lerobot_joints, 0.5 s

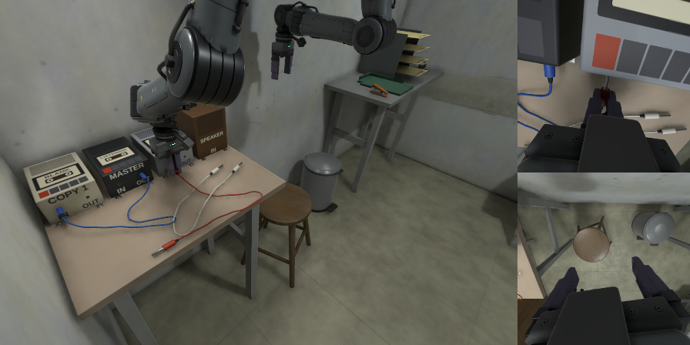R joints -20 -5 14 118 1 -97 -16, 301 -318 218, 0 0 -100, 0 -100 0, 94. L joints -4 23 -18 79 -41 -59 47, 334 264 46, 2 -1 -100, -20 -98 0, 13. Torso joints 698. Base. Camera -238 646 533, 44 -66 -61, -82 -57 3
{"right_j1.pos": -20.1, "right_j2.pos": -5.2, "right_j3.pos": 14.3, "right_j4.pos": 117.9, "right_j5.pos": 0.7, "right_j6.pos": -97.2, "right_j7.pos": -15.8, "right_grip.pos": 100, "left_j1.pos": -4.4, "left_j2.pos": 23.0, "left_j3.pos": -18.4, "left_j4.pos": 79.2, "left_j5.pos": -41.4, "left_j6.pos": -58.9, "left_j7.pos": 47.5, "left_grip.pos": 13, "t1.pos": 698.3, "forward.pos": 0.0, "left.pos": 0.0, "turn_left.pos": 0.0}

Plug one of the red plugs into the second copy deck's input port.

{"right_j1.pos": -19.8, "right_j2.pos": -5.2, "right_j3.pos": 14.3, "right_j4.pos": 117.8, "right_j5.pos": 0.7, "right_j6.pos": -97.3, "right_j7.pos": -15.8, "right_grip.pos": 100, "left_j1.pos": 1.2, "left_j2.pos": 20.6, "left_j3.pos": -18.5, "left_j4.pos": 74.3, "left_j5.pos": -41.2, "left_j6.pos": -59.0, "left_j7.pos": 46.1, "left_grip.pos": 0, "t1.pos": 698.4, "forward.pos": 0.0, "left.pos": 0.0, "turn_left.pos": 0.0}
